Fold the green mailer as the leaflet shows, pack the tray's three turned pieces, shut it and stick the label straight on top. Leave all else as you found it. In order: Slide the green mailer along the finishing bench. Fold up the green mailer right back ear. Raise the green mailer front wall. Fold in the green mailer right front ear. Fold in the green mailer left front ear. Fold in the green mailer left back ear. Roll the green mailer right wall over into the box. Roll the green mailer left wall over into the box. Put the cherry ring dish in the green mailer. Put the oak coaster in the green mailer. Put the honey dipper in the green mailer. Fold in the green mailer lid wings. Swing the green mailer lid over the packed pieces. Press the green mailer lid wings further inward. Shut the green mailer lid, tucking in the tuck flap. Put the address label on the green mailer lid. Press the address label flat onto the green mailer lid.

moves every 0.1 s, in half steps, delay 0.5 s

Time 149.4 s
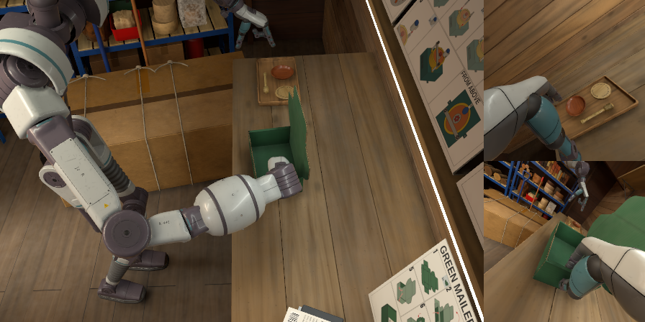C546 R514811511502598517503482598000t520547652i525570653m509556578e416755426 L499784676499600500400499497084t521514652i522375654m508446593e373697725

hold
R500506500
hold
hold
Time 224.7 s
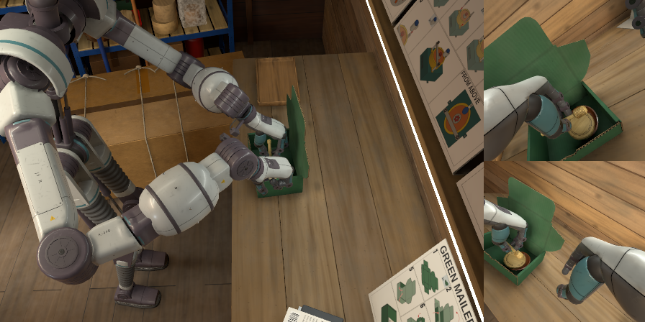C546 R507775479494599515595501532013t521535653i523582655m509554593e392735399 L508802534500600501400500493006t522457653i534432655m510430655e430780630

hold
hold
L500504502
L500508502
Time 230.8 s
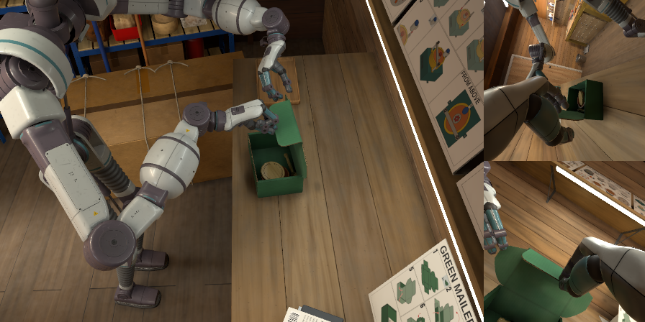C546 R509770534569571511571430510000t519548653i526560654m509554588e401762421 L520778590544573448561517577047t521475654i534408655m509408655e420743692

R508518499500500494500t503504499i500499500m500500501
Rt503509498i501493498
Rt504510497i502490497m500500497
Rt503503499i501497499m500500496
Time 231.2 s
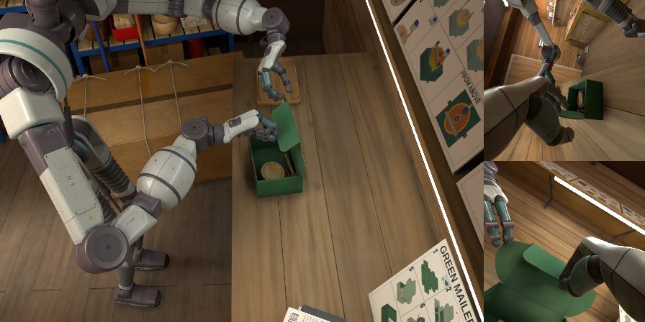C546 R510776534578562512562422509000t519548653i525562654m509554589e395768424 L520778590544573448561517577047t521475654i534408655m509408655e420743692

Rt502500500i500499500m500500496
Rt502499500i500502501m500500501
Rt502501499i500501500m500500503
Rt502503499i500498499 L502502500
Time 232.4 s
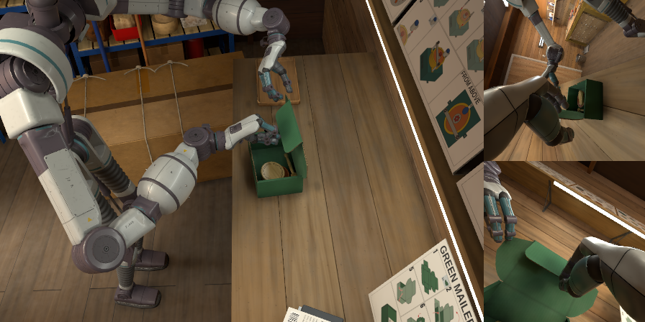C546 R511778534580559512558419509000t520546653i526562654m509554587e394770425 L520778590544573448561517577047t521475654i534408655m509408655e420743692

hold
R490494497
R469480490
R460472477498494500500t501501499i500504501
R467474462492484505500t501493500i498515503m500500503
R486482445484472507500t501484500i497525502m500500505e484404411
R503488430479460512500t501482500i498521500m500500506e486372397
R514490419475452514500i498517498e485354399
R518490414475448516500t500495500i498508499
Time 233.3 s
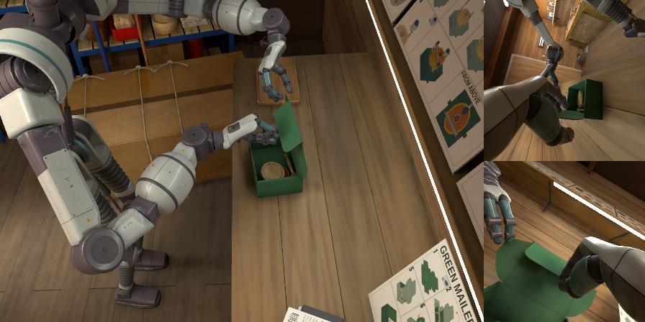C546 R508776533580559512558419509000t520546653i526561654m509554586e391768421 L520779590544573448561517577047t521475654i534408655m509408655e420743692

R513488425479452514500
R508490441485464511500
R507494459489472509500
R510494465489476509500t501501500
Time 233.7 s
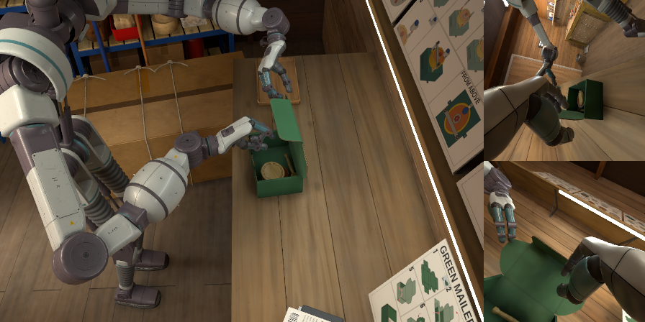C546 R505773520572566522558426534020t521528653i524585655m509554593e388746403 L520779590544573449561517577047t521475654i534408655m509408655e420743692

R510496465488478507500
R510496467490480507500
R508498473490480507500
R510496475490480507500
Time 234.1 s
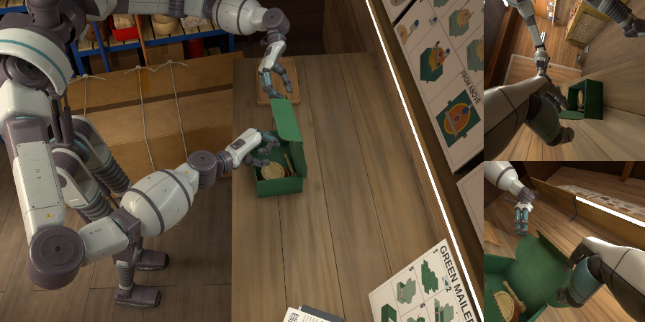C546 R507772509561573530551434556024t521527653i522589655m509554593e387725393 L520779590544573448561517577047t521475654i534408655m509408655e420743692

R510496475490480507500
R510498477490480507500
R514498475488476505500e531448508
R524502470484464499500e539466515
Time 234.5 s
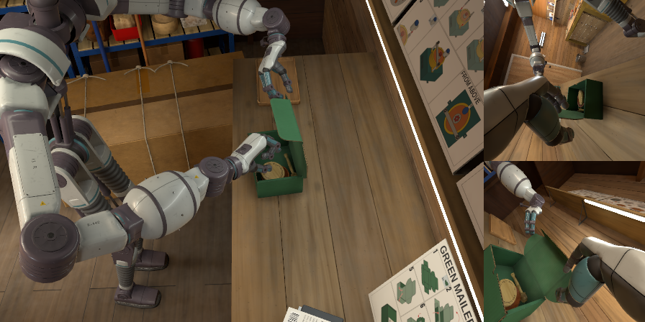C546 R508771503553578533543442569023t522528653i522589655m509554593e391711391 L520779590544573448561517577047t521475654i534408655m509408655e420743692

R530506470483452493500
R534508473485448485500
R537510483488448479500
R539512489490448475500
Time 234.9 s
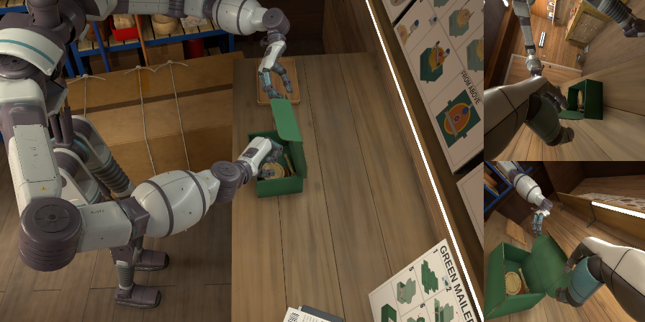C546 R510771498546581535536447577023t522528653i522589655m509554593e396699392 L520778590544573448561517577047t521475654i534408655m509408655e420743692

R540512495490448475500
R542512497490448477500
R544514501490446477500
R546516503490446477500
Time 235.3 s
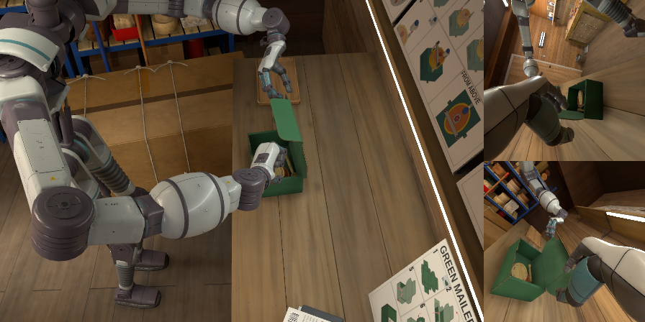C546 R516772493541581541501454589023t522528653i522589655m509554593e405700396 L520779590544573449561517577047t521475654i534408655m509408655e420743692

R548514503490448475500
R546514503490448475500
R542514503490452477500
R534512506493460480500
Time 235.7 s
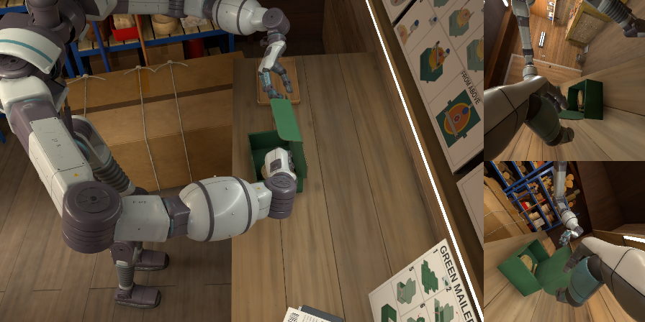C546 R523773492539577550466461586023t522528653i522589655m509554593e419704406 L520778590544573449561517577047t521475654i534408655m509408655e420743692

R526510504493472486500
hold
hold
hold
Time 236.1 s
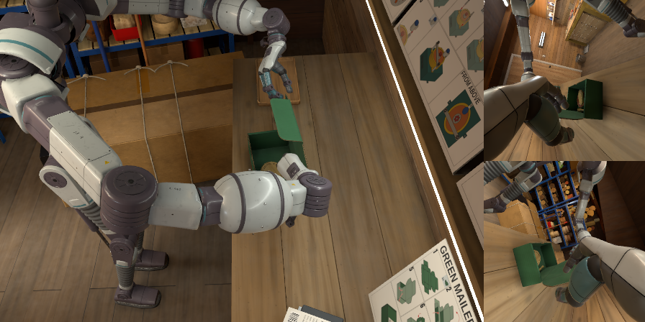C546 R532776492531574560428476566023t522528653i522589655m509554593e435707421 L520778590544573449561517577047t521475654i534408655m509408655e420743692

hold
R498500526e504492502 L502500476
R494500553500500498500 L505500452
R493500567 L505500437e526506476
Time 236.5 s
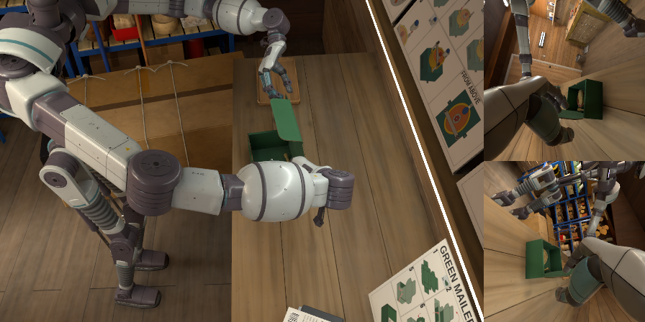C546 R536777493528573562419483557023t522528653i522589655m509554593e441708428 L520779590544573448561517577047t521475654i534408655m509408655e420743692

R492500555 L506498445
R494500532 L504498466
R497498512
L500500500
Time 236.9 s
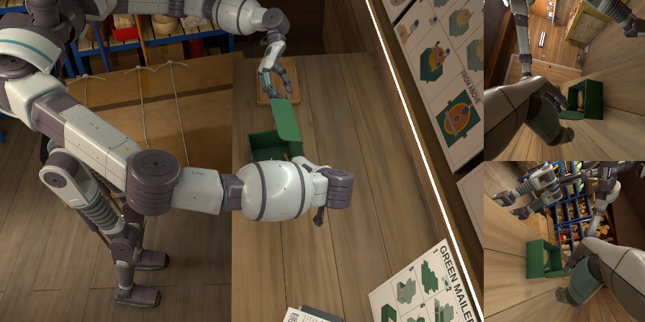C546 R535777498528573562419483557023t522528653i522589655m509554593e441707428 L520779586544573448561517577047t521475654i534408655m509408655e422744690

hold
hold
Rt500502501i500495500 Lt500495500i500505500m500504500
Rt500504501i501494500 Lt500494500i500507500m500505500
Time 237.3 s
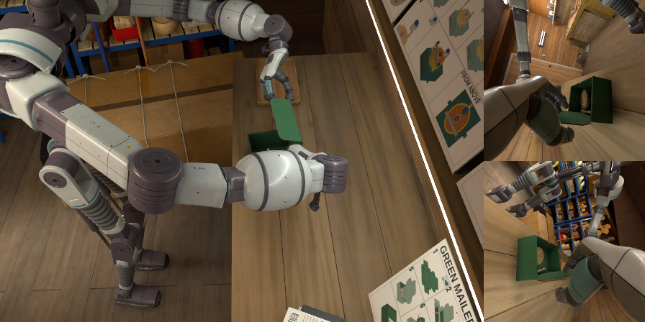C546 R534777505529574561419484557023t522528653i522589655m509554593e442706428 L521778578544574449561517577047t521475654i534408655m509408655e425744687

Rt500504500i501493500 Lt500494500i500507500m500505500
Rt500506500i501494500 Lt500495500i500507500m500505500
Ri500494500 Lt500495500i500507500m500505500
Rt499504500i500494500 Lt500495500i500507500m500505500
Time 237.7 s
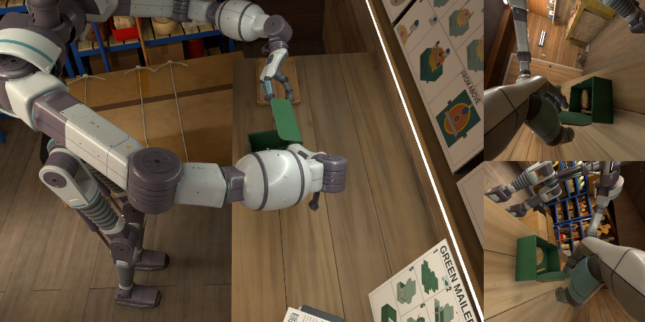C546 R534777505529573562419484557022t522528653i522588655m509554593e442707428 L521778578544573448561517577045t521474654i534409655m509409655e425744687

Rt500505500i501494500 Lt500495500i500507500m500505500
Rt500505500i501493500 Lt500495500i500507500m500505500
Rt500505500i500499500 Lt500494500i500507500m500505500
Rt500505500 Lt500499499i500508499m500502499
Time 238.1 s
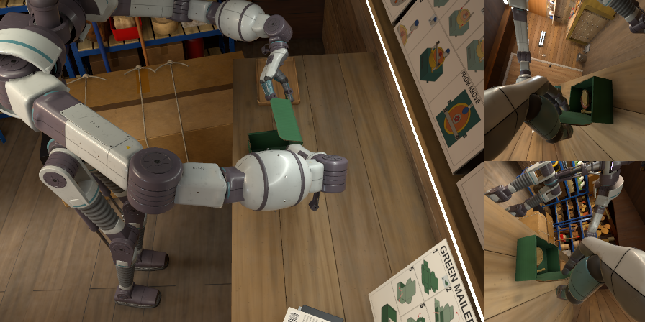C546 R534777505529573562419484557011t522535654i523578655m509554593e442707428 L521778578544573448561517577027t522466654i534420655m509417655e425744687

Rt500502499i501495499 Li500508499m500500499
Rt500505498i501490498m500500498 Lt500496499i500502499m500503499
Rt500508497i502487496m500499496 Lt500491498i499501499m500504499
Rt501510497i502489496 Lt501488497i499502498m500506498
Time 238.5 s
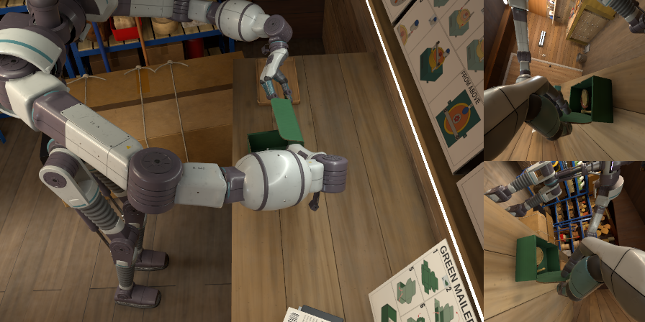C546 R534777505529573562419484557003t522540654i524573656m509554593e442707428 L521778578544573448561517577017t522462654i534428655m509421655e425744687

Rt501507498i501494498m500500496 Lm500506498
Rt501503500i500498500m500500496 L500500500502498500500
Rt501502500i500499500m500500496 Lt500495499m499506498
Rm500500496
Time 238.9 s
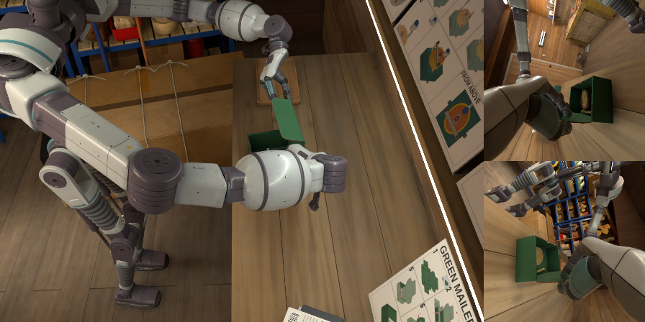C546 R534777505528573562419483557000t522543652i525568655m509554591e442707428 L521778578544573448561517577011t522459653i533434654m509423654e425744687

R500500500500500500500
Rt501504499i500497499m500501498 Lt501494499
Rt501505499i500496499 L500500498500498498500t501492498i500501500m500507497
R496502502500506496500t502506499i501495499m500501498 L494500496500484496500t501489497i499503500m500509497
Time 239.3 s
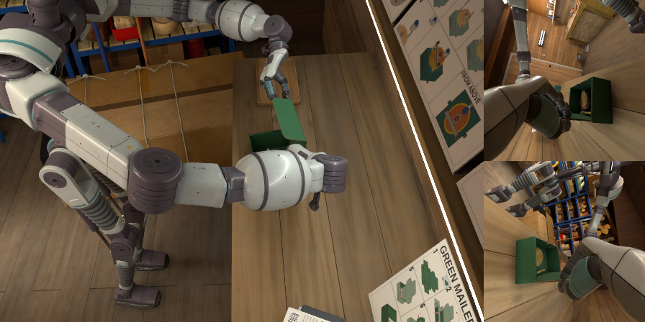C546 R534777505528573562419483557000t521543653i525567655m509554586e442707428 L521778578545574449561516578005t522455652i533436653m509423654e425744687

R490502503502512494500m500501497 L488502495497472492500t501489496i499503499m499509496
R480502503503520490500t502507498i501494498 L479502491499466490500t502488497i499504499m499509497
R478502506503526490500t502509497i501493497m500501498 L477502490499468490500
R480500505503526490500t502510497i501492497 L481500487499472490500
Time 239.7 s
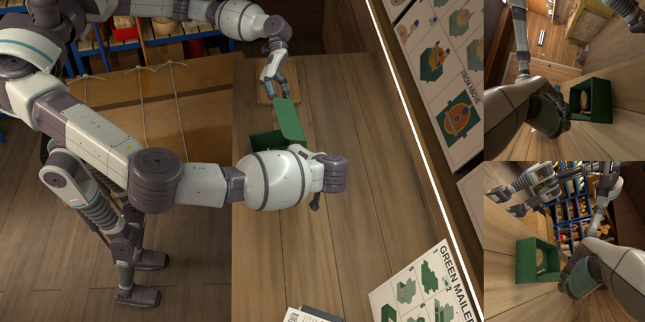C546 R534777505528573562419483556000t522544653i525567654m509554583e442707428 L522778578545574450561516578005t522455652i533436653m509423654e425744687

R484500505503524492500t502512497i502490497 L485500487499478492500t502488496i499505498m499510496
R486500507501522492500t502513496i502489496m500500499 L487500489499480492500
R484502507501520492500t502515495i502487495 L487502487499480492500
R485502509501520492500t502514495 L485502485499478492500
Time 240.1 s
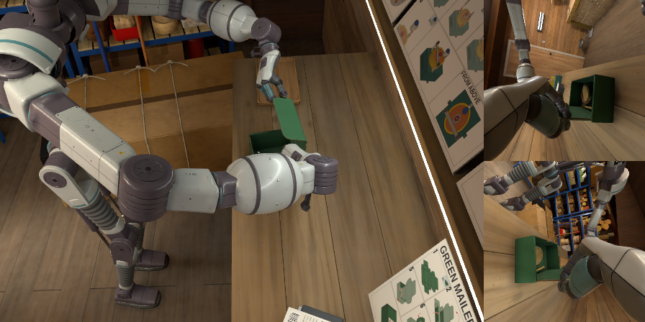C546 R531777506541570558427487567000t522545652i525566654m509556580e435707420 L519779577560570461543513589002t521454652i532437653m509426654e418743693

R485502509503522492500t502515495 L485502485501478492500t502487496i499505498m500506498
R485500511501522492500t502512496i502490496 L487502483501478492500
R485502511501522492500t502514496i502488496 L489502483501480492500
R487500513501522492500t502515495 L491500481501480492500e489536485
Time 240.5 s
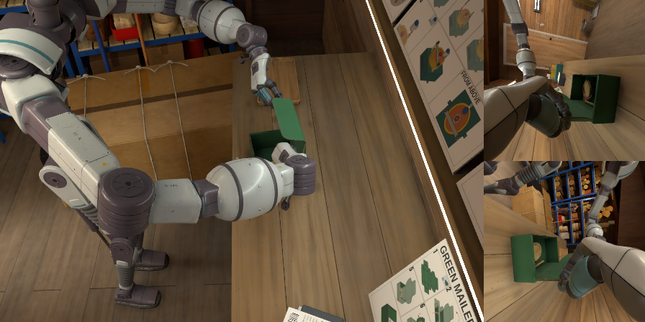C546 R529777507553567552437490577000t522546652i525565654m509556579e426706412 L517779575568567471530510595001t521454652i532437653m509428653e414742697

R487502515501522492500t502513496i502489496 L491502481502478494500
R487502515501522492500t502515495i502488495 L493502480504476494500i499507498m499502499
R487502515499522492500 L493502480503476492500
R489502515499522492500 L495502480503478492500
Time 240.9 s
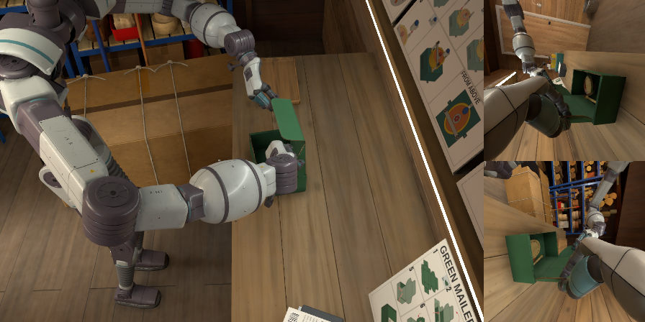C546 R526778508564564543449493586000t522546652i525565654m509556578e420706406 L514779572575563482516508598000t522454652i532437653m509430653e412744697

R491502517499522492500 L497504480503478492500
R491502519499522492500 L497504482505476492500
R491502519499522490500 L497504480505476492500
R490502525499526488500 L498504474505470492500
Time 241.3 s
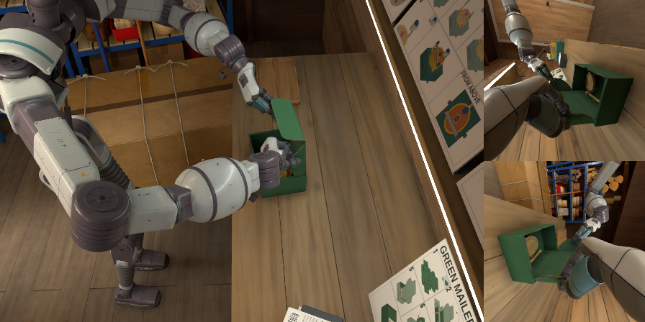C546 R524778510572561534461495592000t523546652i525565654m509556578e415705403 L513779570579561494503506600000t522454653i533437654m508431653e409755691

R490504529499532488500 L502506470507466491500
R492502529497532488500e555422538 L502506470507464491500
R496502522495530490500e551440540 L504506476507470491500
R497504516496522494500e540462533 L503506482506476494500
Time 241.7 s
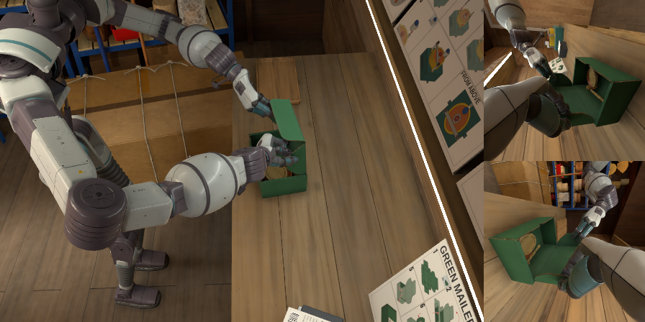C546 R523778513579557522476497597000t523547652i525565654m509556578e415700402 L513779567582556507488504599000t522454653i533437654m508432652e407768681

R499502512498516496500e528476526 L501504488506484496500
Re517488515 L499504492504490498500
hold
R500504500498500500500
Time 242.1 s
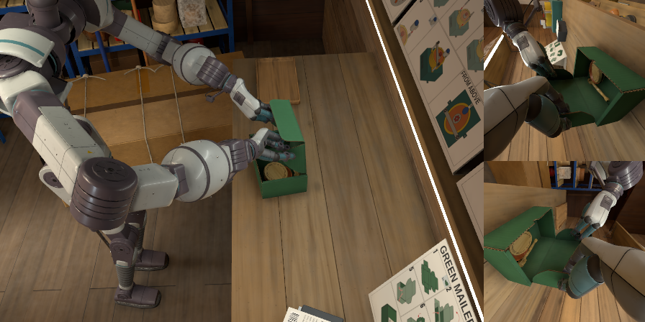C546 R522778517586550504497499600000t524547652i525565654m509556578e424688408 L513779562581551527467502594000t523455653i533437654m508433652e405783664

hold
hold
hold
R494504502500500498500t500513496i502487495e498512498 L497504492502498500500t499487495i498508496m500501499
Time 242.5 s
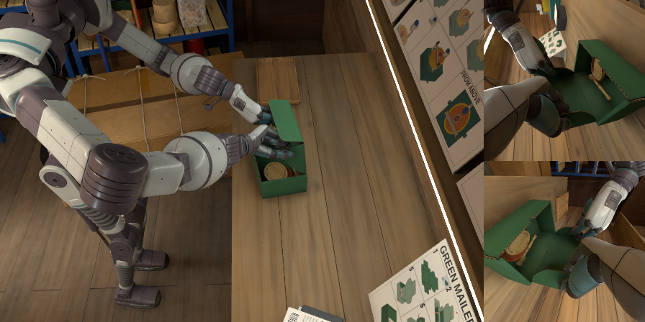C546 R521779518587549497504499600000t524547652i525565654m509556578e428685412 L513779561580549535459502591000t523455653i533436654m508433652e405787657

R488508503500502496500e493524492 L493506486504496498500
R484514503500502496500e489534491 L489510485504498496500
R482516501500500494500e487538489 L483514487504500496500
R478520500499498490500e483542487 L479518491505500492500
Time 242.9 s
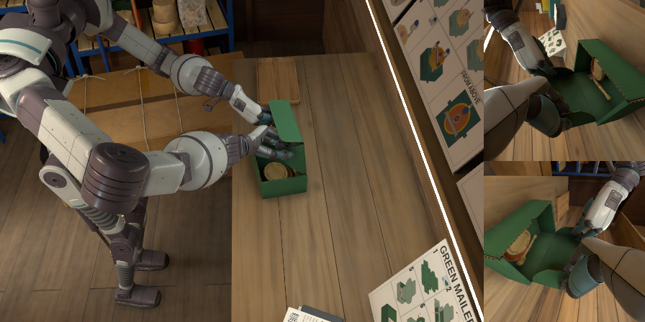C546 R522779518587549496504500600000t524547652i525565654m509556578e428685412 L513779561580549535459502591000t523455653i533436654m508433652e405787657

R474528500497498488500e481550485 L475526494507500489500
R474534496497500484500e479558485 L473532494509500485500
R473540494499500482500e477564488 L471536494509500483500
R473548494499498480500e477566492 L471542494511500483500
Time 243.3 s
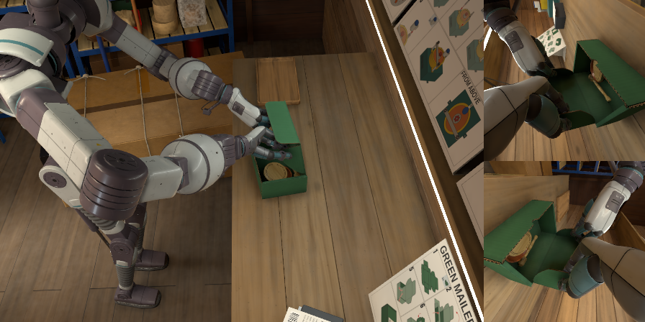C546 R518780518589545495506500600000t523547652i525565654m509556578e426690410 L511781559581546537458501591000t523455653i533436654m508433651e403789654

R477548494499498480500e482564495 L475544494511500483500
R482548495499498480500e486560499 L480544495511500483500
R486550495499500480500e490558503 L482546497509500483500
R492540495497500482500 L486538499509500483500
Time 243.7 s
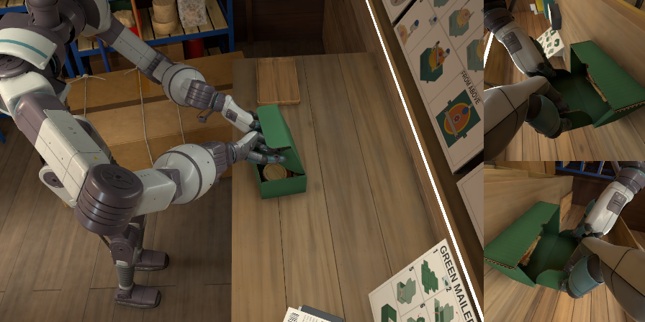C546 R513785517593535495506500600000t523547652i525566654m509556578e421700407 L505786558585535539458502591000t523455652i533435654m508433651e395792654

R494536496497498484500 L488532499509500485500
R496532496497498488500 L492528501507500491500
R496526496 L494524500504500496500
R500516498500500498500
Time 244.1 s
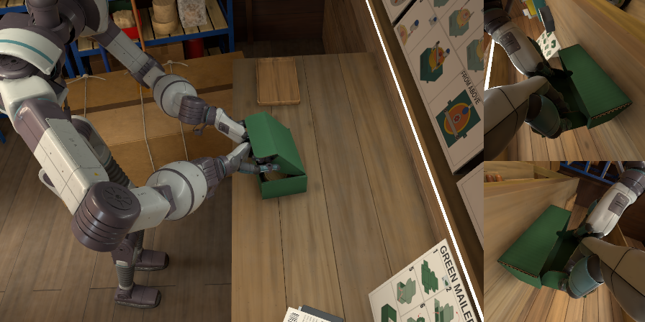C546 R509792516598521494506499600000t522546653i525565654m509556578e418712406 L501793557589521541458502591001t522455653i533435654m508433651e385796654

L500508500502500500500
L500506498t500487497i498511496
R502508502
hold
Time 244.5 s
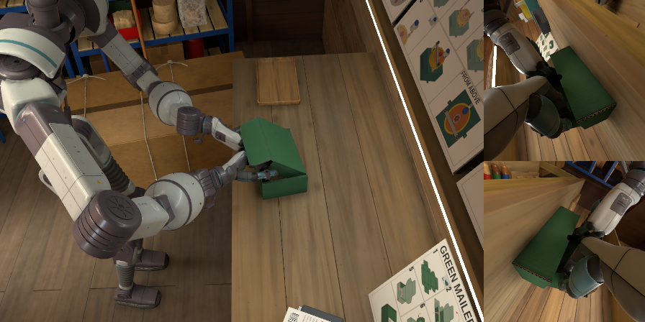C546 R508796515599514495505500600000t522546653i525565654m509556578e417718407 L500797558590514542458501591001t522455652i533435654m508433651e379798653

hold
R502506500t501507498i501493498 L502504500t500493498i499505498
Rt500501500i500499500 L502502502t500500499i500499500
Rt500499500i500501500 Lt500501500m500499500
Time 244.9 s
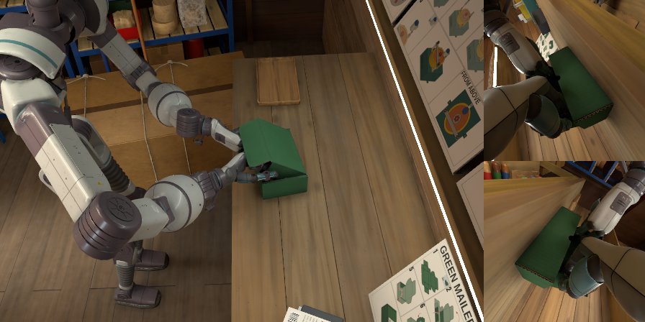C546 R508797515599513495505499600000t522546653i525565654m509556578e417718407 L499797558590513542458501591001t522456653i533435654m508433651e378798653

R502504500 Li500499500
Rt501500499i500501499 Lt500500499i500499500m500498500
Ri500502500 Lt500500499i500498500m500498500
Rt500496500i499506500m500500501 Lt500504500i500495500m500494501
R496500498t500491500i499511500m500500502 L496500500t500508500i500488500m500489502
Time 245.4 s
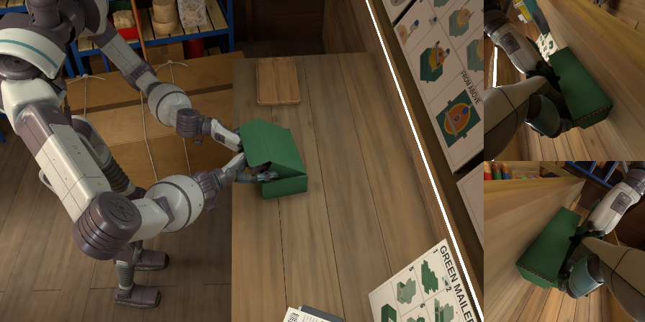C546 R508797515599514495505500600000t522544653i525566655m509556578e416718407 L500797558590514542458501591004t522458654i534434654m508433651e378798654

R477494492t499491500i498512500m500498508 L476494500t500507500i500488500m501489502
R457486483t500495501m500499505 L452484499t500503500i500491500m501493502
R450476472i499504501m500499508e458478467 L441476512m501498501e470494526
R457470459t500499500i500503500m500500507e451470463 L444466530t500501500i500497500m500499501
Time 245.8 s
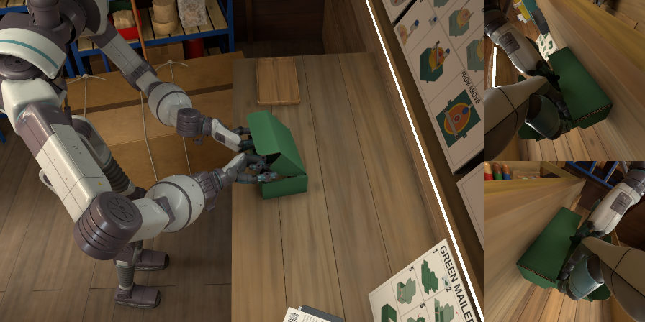C546 R508797515599514495505500600001t522542653i524570654m509556579e417718407 L500798558590514542458501591010t522460653i534431654m508428652e379798653

R481464435t500498500i500503500m500500506e441460456 L460456561t500504500i500495500m500495500
R502460420500502502500e433458455 L478448580498498502500t500508500i500492500m500492500
R516462421509508511500m500500502e441460462 L495448571487490515500t500510500i500490500m500490500
R522466438518514523500 L509448545474482530500t500511500i500489500m500489500
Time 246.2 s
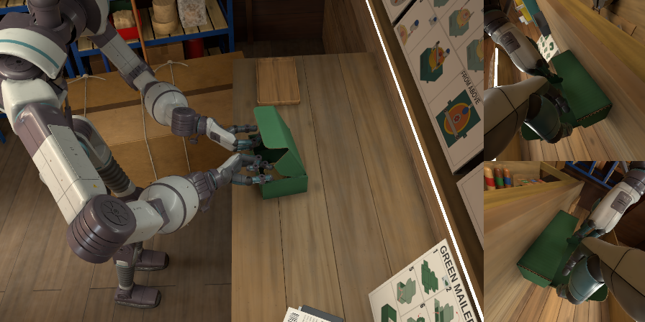C546 R501795511599514495505500600012t522534653i523581655m509554586e411716403 L492795558590514542458501591025t522465653i534420654m509419654e374798656

R523476454524522532500 L518452525465478539500t500509500i500491500m500491500
R525478462529526538500 L521454519463476543500
R524482468531528540500 L525454516461474545500
R524480470531528540500e504458498 L527452514461474545500
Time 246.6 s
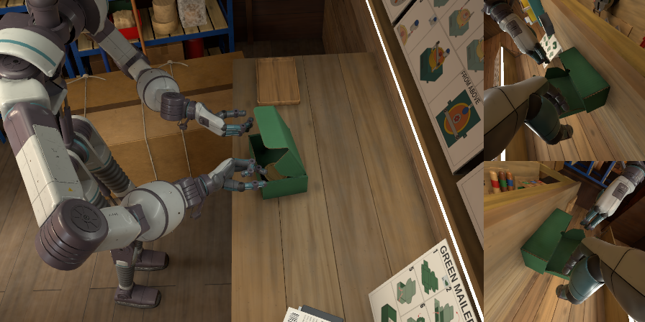C546 R500787498598517493507498600015t522533653i523583655m509554592e399708394 L486785572589518543456502590041t522473653i534411654m509411654e372791669

R526480470531528542500 L529452510461476543500
R528480470529528540500 L532454506463476543500
R524486472527526536500 L536460501463472543500
R518490477522520528500 L536464495463470541500
